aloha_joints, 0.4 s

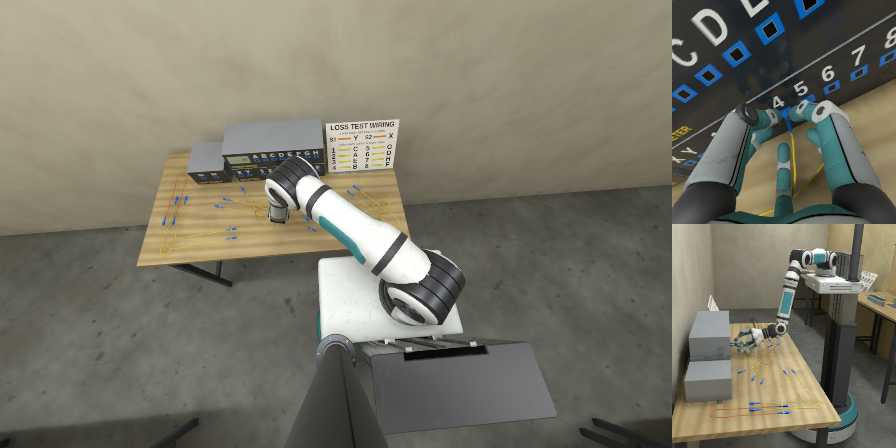R joints -46 80 81 -125 59 -22, 663 373 67, 95 -3 -32, -32 -10 -94, 47, tips 0 -18 147, 22 -7 146, 23 32 147, -23 31 147, -21 -7 147. Torso joints 867. Base. Camera 3 186 950, 41 -3 -91, -8 -100 0
[-0.804, 1.391, 1.415, -2.190, 1.034, -0.390, 0.30, 0.000, -0.018, 0.147, 0.022, -0.007, 0.146, 0.023, 0.032, 0.147, -0.023, 0.031, 0.147, -0.021, -0.007, 0.147, 0.867, 0.000, 0.000, 0.000]

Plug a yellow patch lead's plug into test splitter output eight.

[-0.837, 1.335, 1.502, -2.167, 1.062, -0.369, 0.30, 0.000, -0.018, 0.146, 0.022, -0.007, 0.146, 0.023, 0.032, 0.147, -0.023, 0.031, 0.147, -0.022, -0.007, 0.146, 0.867, 0.000, 0.000, 0.000]
